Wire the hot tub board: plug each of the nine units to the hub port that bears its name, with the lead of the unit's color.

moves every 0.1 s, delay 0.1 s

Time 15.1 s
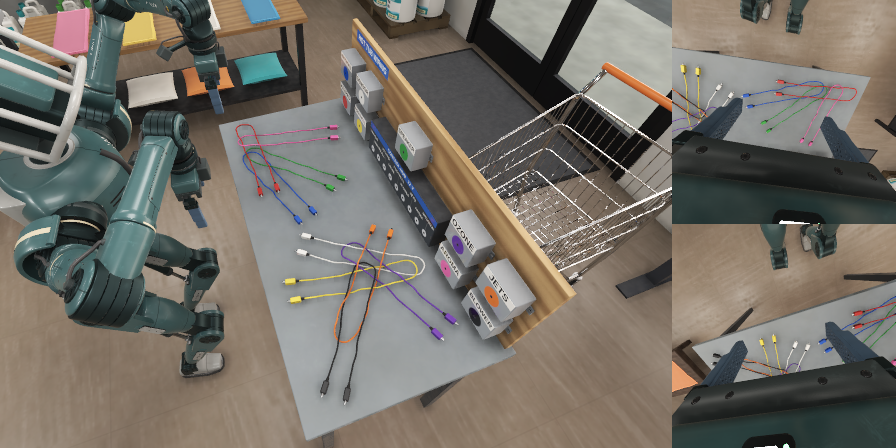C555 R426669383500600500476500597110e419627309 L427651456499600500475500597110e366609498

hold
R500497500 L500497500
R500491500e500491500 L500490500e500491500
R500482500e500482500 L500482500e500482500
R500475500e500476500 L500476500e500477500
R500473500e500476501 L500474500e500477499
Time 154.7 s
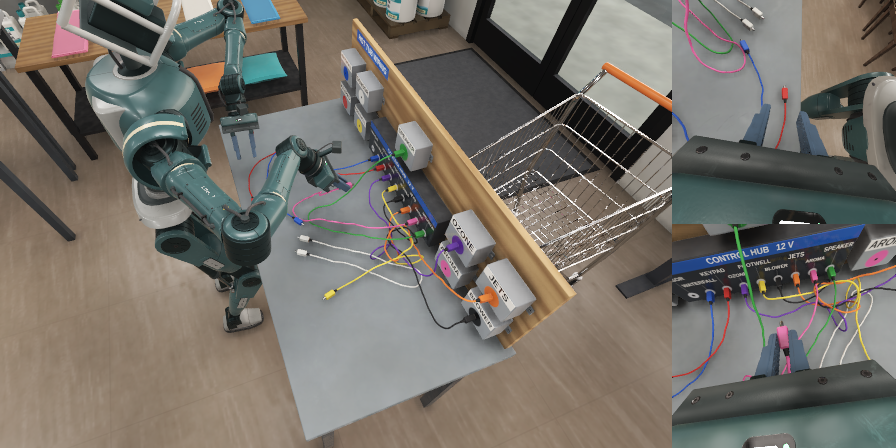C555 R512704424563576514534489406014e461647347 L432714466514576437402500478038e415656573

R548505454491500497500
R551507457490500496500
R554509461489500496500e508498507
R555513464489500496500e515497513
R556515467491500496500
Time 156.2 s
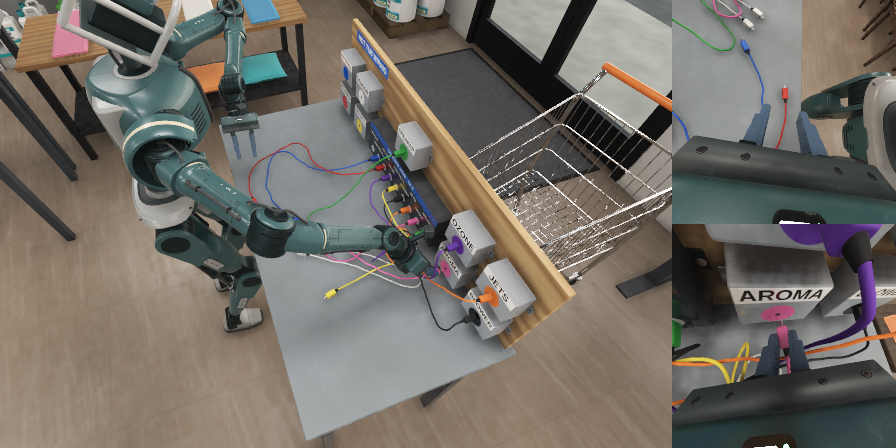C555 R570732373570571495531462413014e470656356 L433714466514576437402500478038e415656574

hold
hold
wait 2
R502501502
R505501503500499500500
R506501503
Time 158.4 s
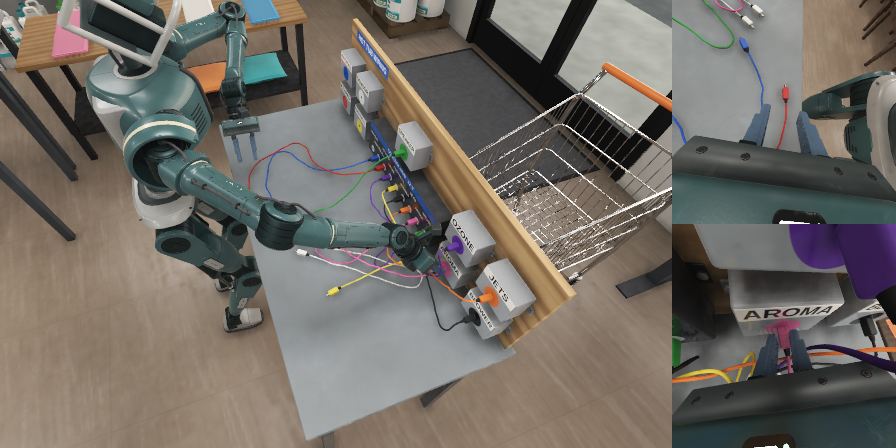C555 R576733375570571495532463413026e473658361 L433719465514576437402500478038e417660572

L502539489
L503537489
R500499500 L502527492
R499498500500499500506 L501516495
R495495500 L501507498
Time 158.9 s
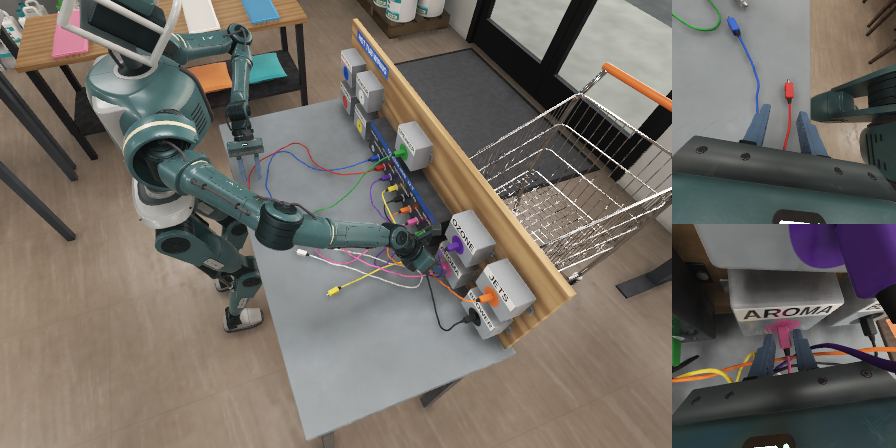C555 R575733375570571495532463413031e473658361 L434735460514576437402500479038e419675567

R489489499500499500500
R476479499502496501500
R463472500504492502500e468482461 Le500500499
R450469505506488503500e457485456
R444472513507485504500
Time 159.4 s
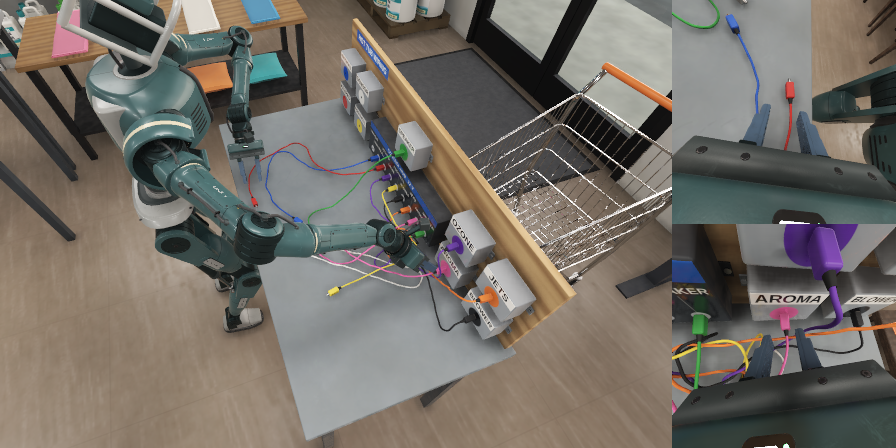C555 R561722376568573506542468415032e460651346 L434736460514576437402500479038e419675567

R440477521508482505500
R440481528509481506500
R441486533508481507500
R443489537507482507500
R444492541507482507500
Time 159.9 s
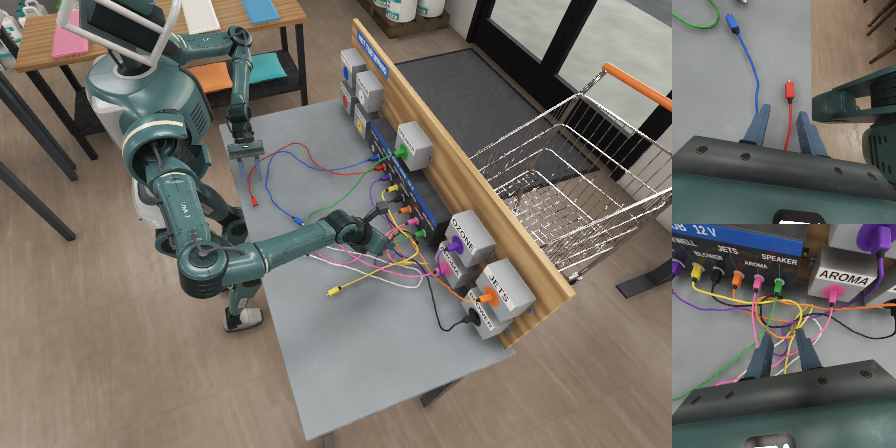C555 R534713388557576533566482427032e442653333 L434736460514576437402500479038e419675567

R445494542507482508500
R451497540506483508500
R458498536505485507500
R470500526503490505500
R482500516502495503500
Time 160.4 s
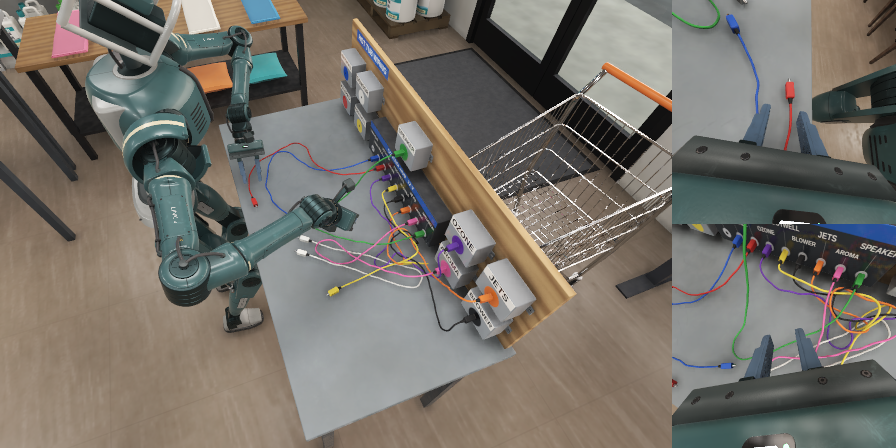C555 R508711409534577554585498448032e434655330 L434736460514576437402500478038e419675567

R492500507
hold
hold
hold
L500505490500500500496e508505490
R500500500500499500500 L501511479
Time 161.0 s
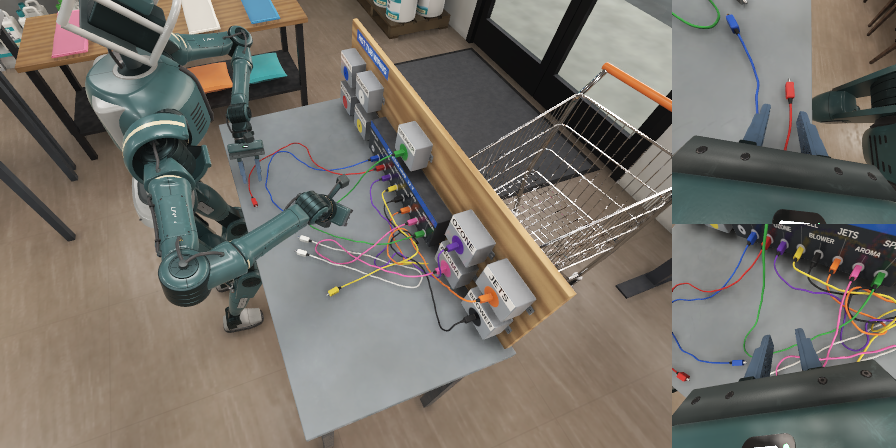C555 R506710411533577555586500449032e434655330 L434736460514576437402500478038e420675566

L502519470
L503523469500499500500
L502519478
L501512488500499500466
hold
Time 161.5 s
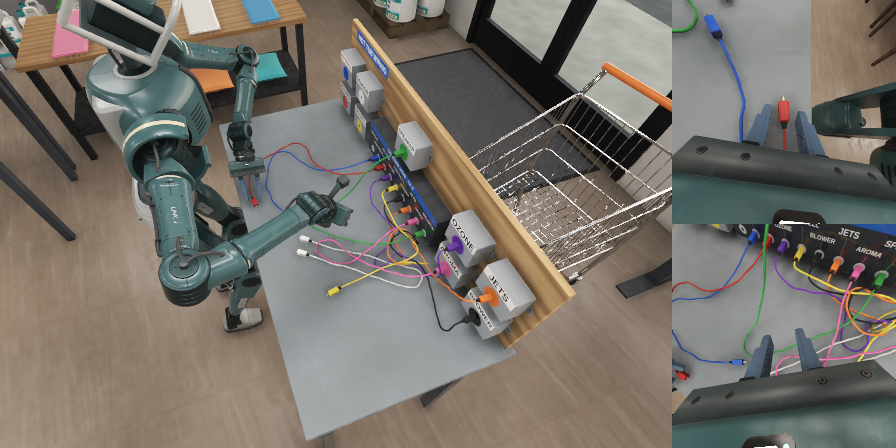C555 R506711411532577556587500450032e434655330 L435745447514576437402500478030e424687554

hold
hold
hold
L500501500
R500500500500500500497 L500500500
R500501500500496500500 L500494500
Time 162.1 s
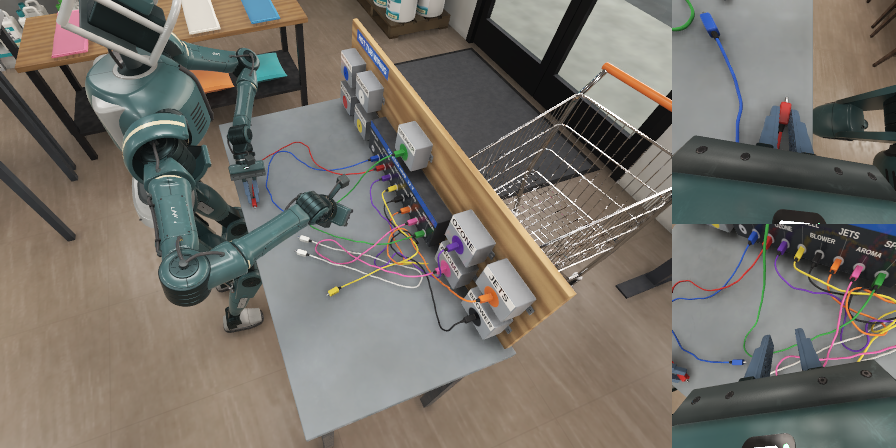C555 R506710411532577556587500450032e434655330 L435746446515576437403500478014e424687554

R498501500500489500500 L500486501501498501500
R496501500500480500500 L502472504502493501500e505489502
R495501499500473500500 L503458509504488501500e507483503
R495502499500468500500 L506449517507484503500e510475503
R494502499500465500500 L510447525510481505500e513467503
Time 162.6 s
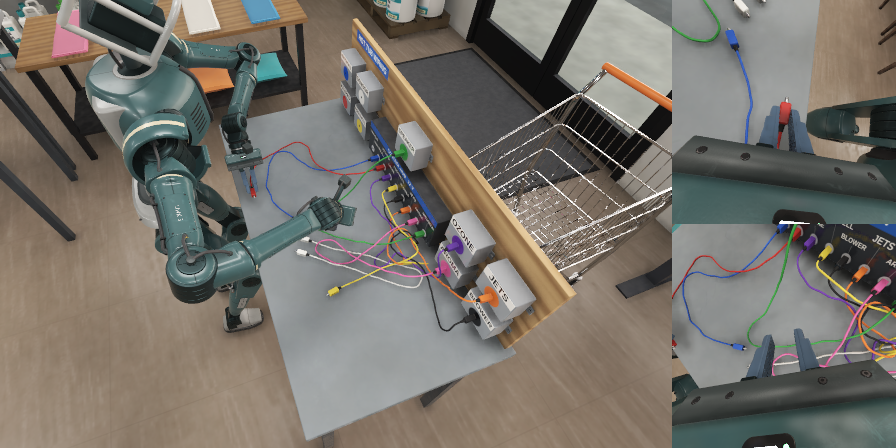C555 R504711410510577563599500484029e439654332 L436729450522580445407500463014e427680555

R494502499500464500500 L515452536512479507500e511458505
R494502499501464500500 L518459544514479508500
R494502499501465500500 L522469552514479510500
R494503499500465499500 L524476556513479511500
R494502499500465499500e531488526 L526484559511479511500
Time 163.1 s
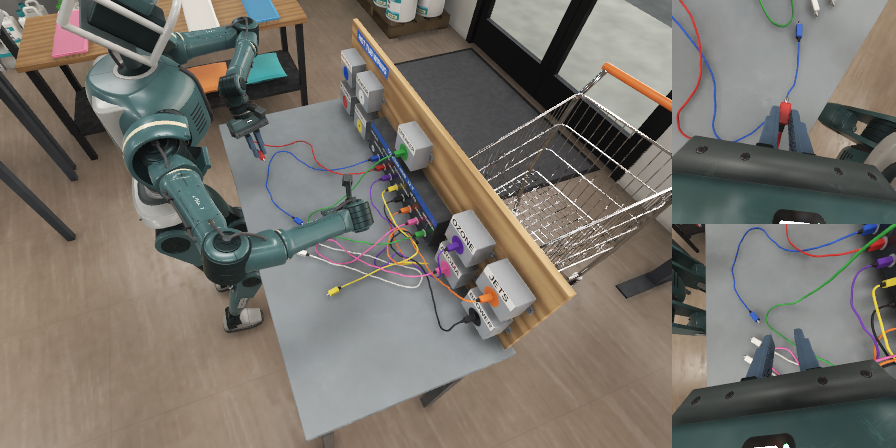C555 R501712409470576558589500546029e455651341 L446710473524593474427500432014e427661562

R494502499500465500500e531488528 L527491560509479510500
R494502498500465500500e528492528 L529497560506479507500
R493504498500466500500e525498527 L529500559503479504500
R494503498500468499500e520497524 L529504559500479499500
R494503498500471499500 L530507559498479495500
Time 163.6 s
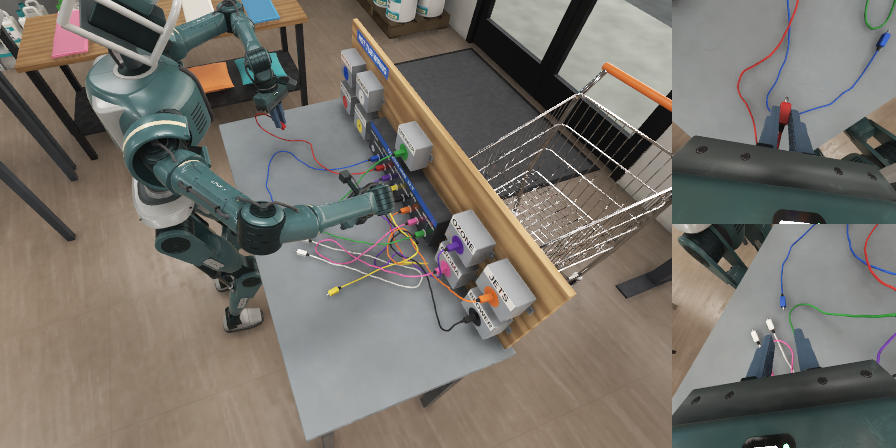C555 R498714408443576530546500589029e469647355 L461708504521597490458500409014e413656575

R494502498499479500500 L531511557498479491500
R495502498499488500500 L533513556497479488500
R497501499500495500500 L533515555498479485500
L534517554499479483500
R500500500 L535520551500479483500
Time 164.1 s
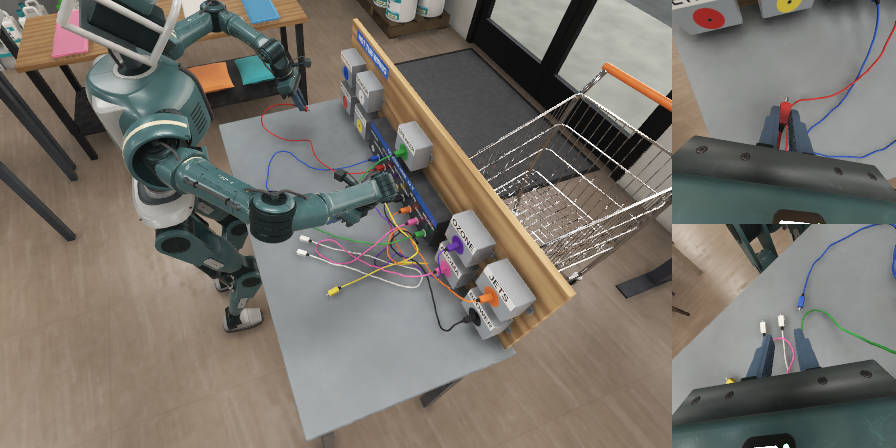C555 R496714408438576517526500597029e472647359 L476714530541591496491500400014e399660582

R501500500500500500500 L537523549500479483500e492514501
L539525545501480485500
R500500500 L540526540502481488500
L538525531502484493500
L532522522502489496500
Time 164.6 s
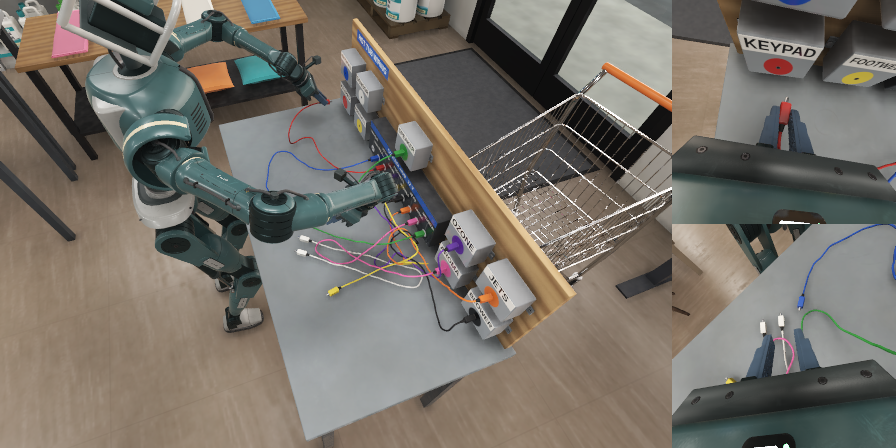C555 R496714408438576517526500597029e472647359 L496727554560579516526500404014e397668582

L522515513501494497500
L513509506
L506504501
L503501498
hold
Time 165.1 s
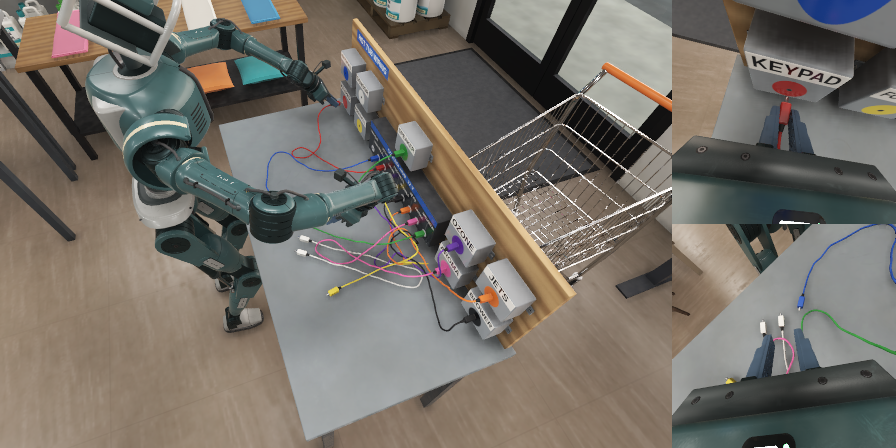C555 R496714408438576517526500597029e472647359 L504733560561576522534500406014e404673577

hold
hold
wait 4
L503499500500499501500
L505499501
L506499502
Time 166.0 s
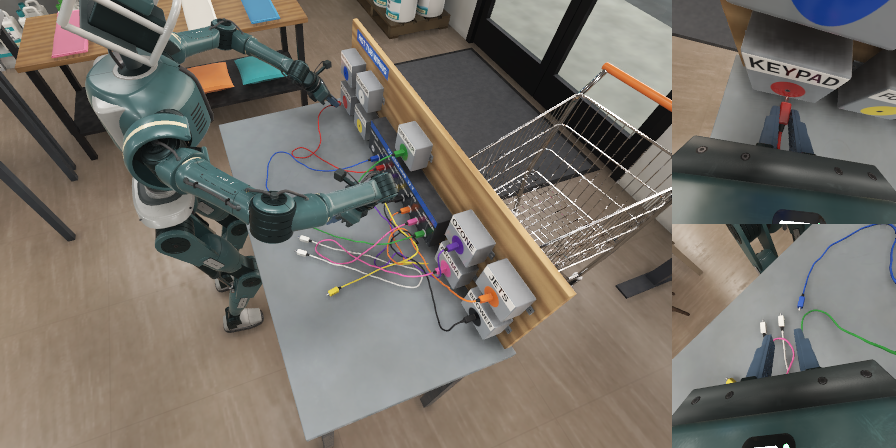C555 R496714408438576517526500597029e472647359 L505733559560577522534500406014e405673577

L505500502
L506500502
L506500502
L507501503e507497497
L509501503500500500500
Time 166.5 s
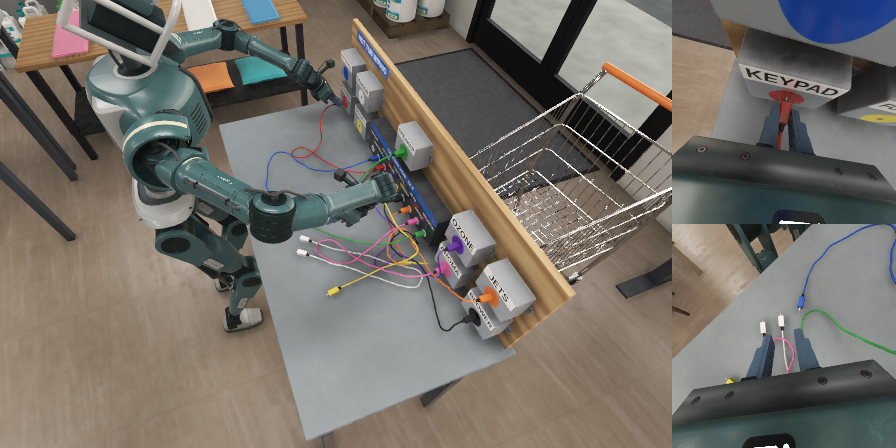C555 R496714408438576517526500597029e472647359 L507733561559577522535501406014e407673576

L510501503
L511502503
L510502503
hold
hold
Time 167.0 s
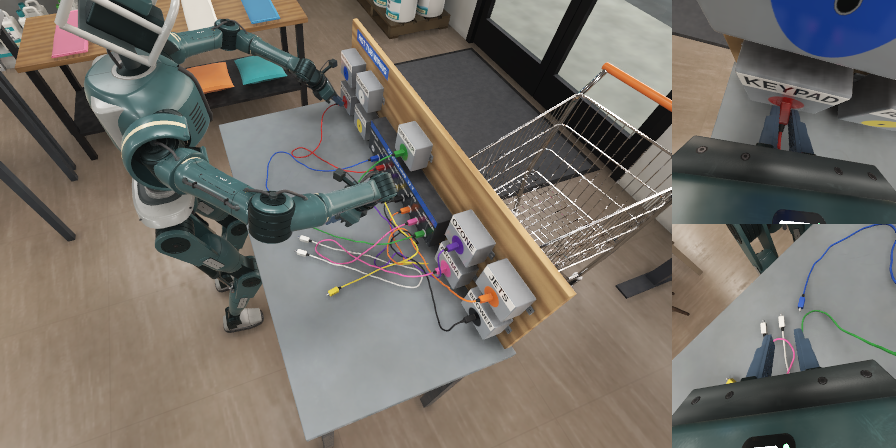C555 R496714407438577517526500597029e472647359 L509733561559578522535501406014e409673575

R500506501 L504500501
R498513502 L501500500500500499512
R495524502 L501499499
R491534502 L499500499
R489539503e502510504
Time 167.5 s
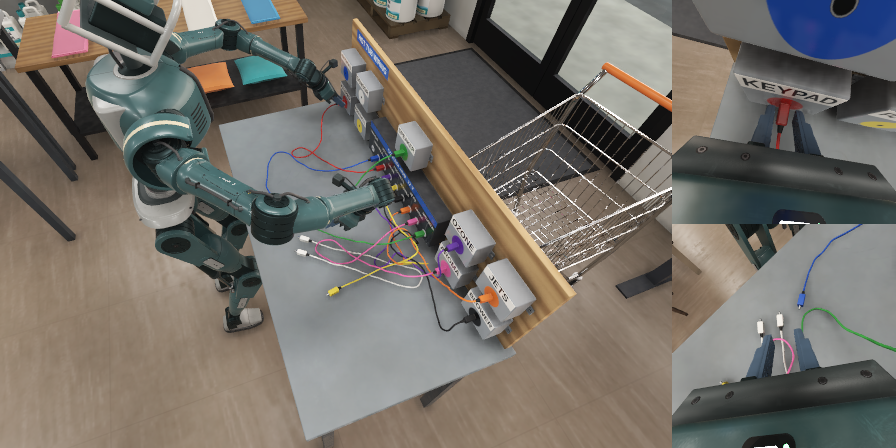C555 R494723408438576517526500597029e472651359 L509733561559578522535500406026e409673575

R489537503
R492527503
R495517501 L499500500500500500506
R498507500 L496495499
L491490498499501502500
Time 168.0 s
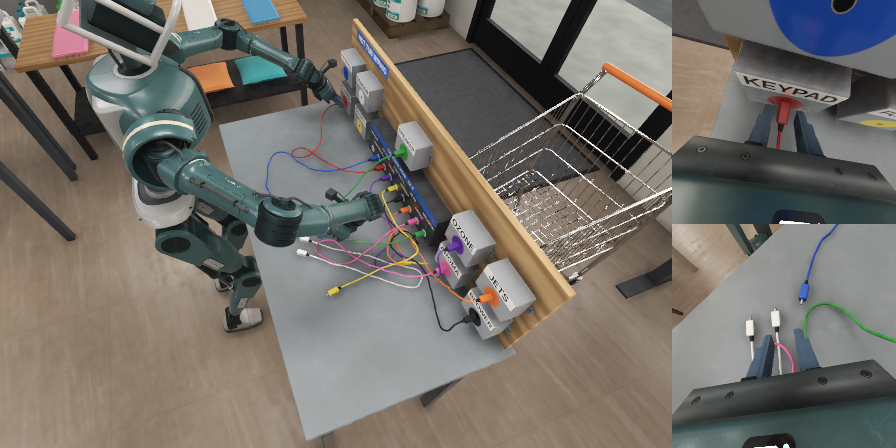C555 R490736409438576517526500597029e473655361 L508732561559577522535501406032e408672576

L481482495498504506500
L471477494496508511500
L464476496495512519500
L460478498494515524500
L456479499495517523500
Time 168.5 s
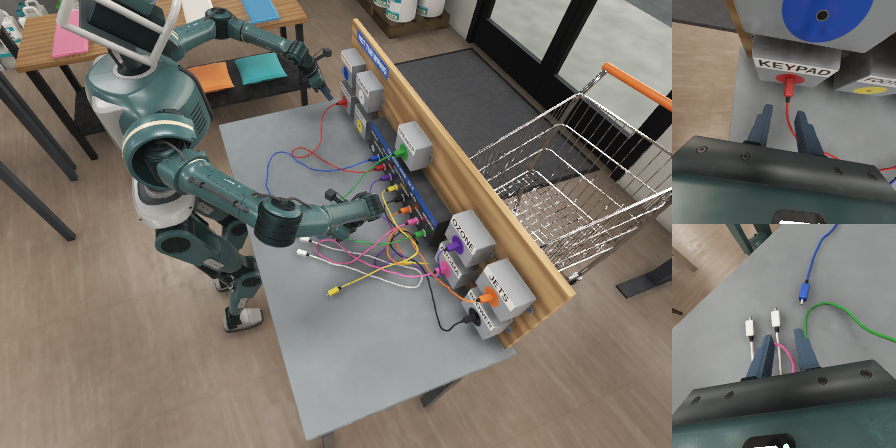C555 R490736409438576517526500597029e473655361 L493722559541591509519501402032e401663581

L452482502497519518500
L449484505499520506500
L448486508500520493500
L450489509498518482500
L454491510496517477500
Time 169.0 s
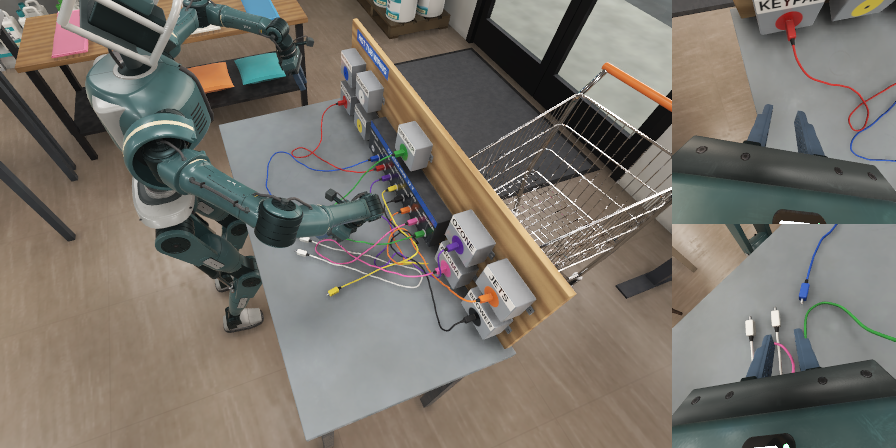C555 R490736409438576517526500597029e473655361 L471714561536593496489500401032e384659587

L458493509495516478500
L462494509496514482500
L473496507497509488500
L483498505498505494500
L492499503
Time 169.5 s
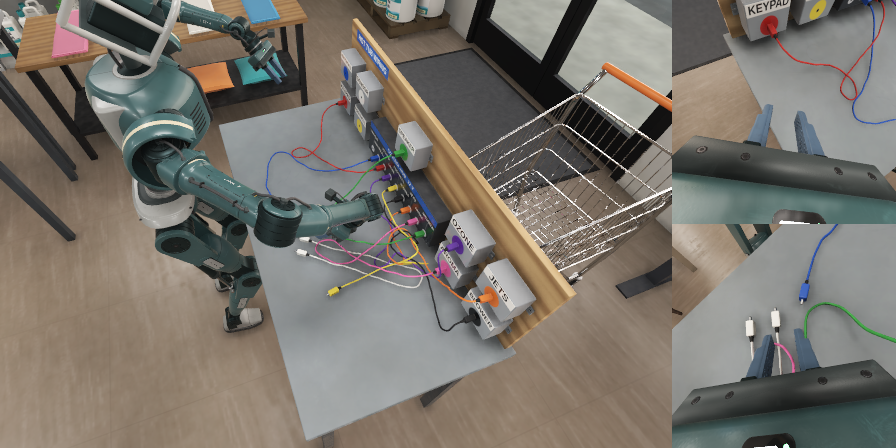C555 R490736409438576517526500597029e473655361 L452711566560577479467500406032e347654586

L498500501500501500500
hold
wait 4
L500501501
hold
hold
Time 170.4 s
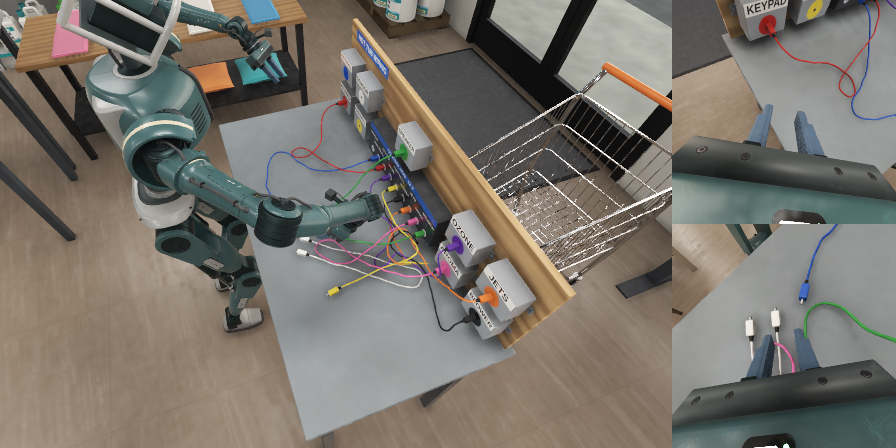C555 R490736409438576517526500597029e473655361 L451711566560577478465500406032e345653585

hold
R493502500500501500500
R486504499500503500500
R479506498500505500500
R476508499500505499500
